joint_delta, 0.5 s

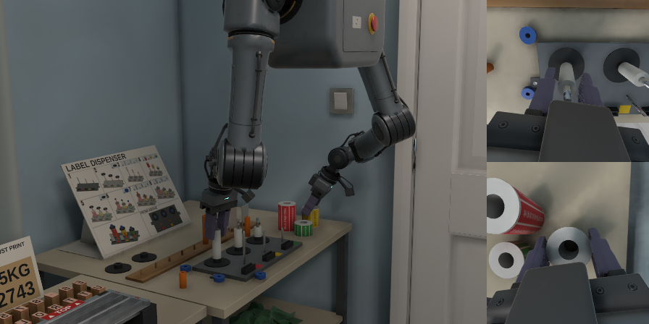R joints -23 4 48 87 -55 -35 -3, 260 -474 838, 49 9 -87, 17 -99 0, 56. L joints -1 11 -52 96 6 -79 37, 314 2 878, 17 -3 -98, -18 -98 0, 35. Torso joints 632. Base. Camera -547 1247 1347, 52 -84 -18, -85 -52 -2

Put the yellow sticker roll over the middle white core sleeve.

R500499499498504501496490 L501510503576502431496500 B500500500
